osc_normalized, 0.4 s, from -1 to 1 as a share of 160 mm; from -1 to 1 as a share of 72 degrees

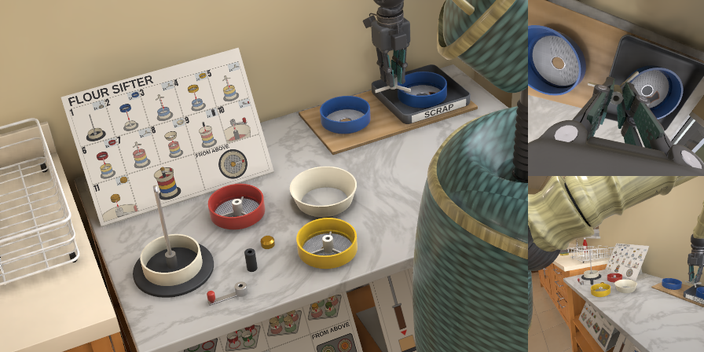R 654 -766 103, -1 -2 -100, -55 -84 2, 17. Camera -258 927 1208, 51 -63 -58, -82 -56 -11

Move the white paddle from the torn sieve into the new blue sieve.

[0.319, 0.492, -0.001, -0.002, 0.000, 0.000, 0.78]
